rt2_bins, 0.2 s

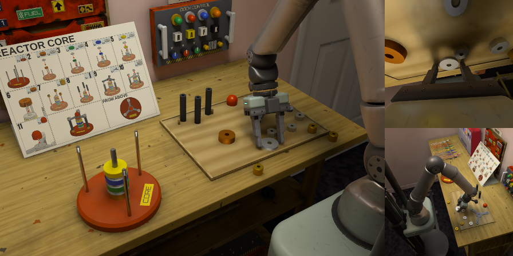R 362 2 884, -46 11 -88, -24 -97 0, 54. Base. Camera -211 582 1479, 70 -42 -58, -51 -86 1

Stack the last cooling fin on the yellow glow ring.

0 128 128 128 128 128 128 178 128 128 128
